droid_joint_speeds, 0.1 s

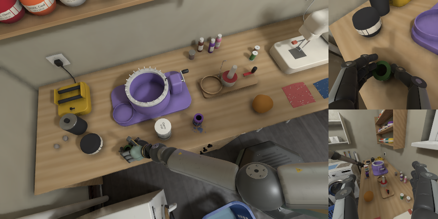R joints 23 34 5 120 -70 14 152, 517 -96 463, 30 95 -7, 95 -30 -1, 126, tips 0 -75 145, 23 74 147, 0 74 147, -23 74 147. L joints 22 69 -66 38 -4 -10 -168, 402 925 32, 39 66 -64, 69 -67 -27, 31, tips 0 25 144, 23 -21 145, 0 -23 146, -23 -29 147. Torso joints 790. Camera 207 730 834, 39 -4 -92, -27 -96 -7

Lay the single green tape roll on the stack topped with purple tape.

[0.00, 0.00, 0.00, 0.00, 0.00, 0.00, 0.00, 0.00, 0.000, 0.000, 0.000, 0.000, 0.000, 0.000, 0.000, 0.000, 0.000, 0.000, 0.000, 0.000, -0.08, 0.27, 0.02, 0.44, -0.05, -0.17, 0.11, 0.88, 0.000, 0.007, 0.009, 0.000, 0.000, 0.000, 0.000, 0.000, 0.000, 0.000, 0.000, 0.000, 0.000]
